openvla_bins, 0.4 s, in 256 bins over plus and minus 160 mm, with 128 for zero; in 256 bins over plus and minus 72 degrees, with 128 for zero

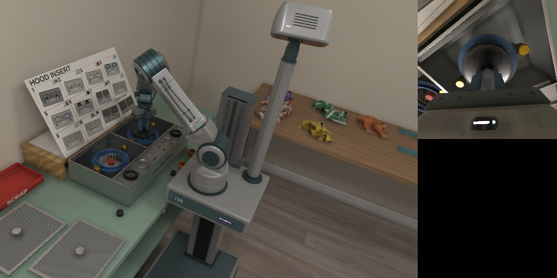R -326 -58 1566, -17 82 55, 75 -25 61, 25. Base. Camera 1834, 16 -82 -56

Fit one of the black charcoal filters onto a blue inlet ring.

127 134 132 128 128 128 1 128 128 128
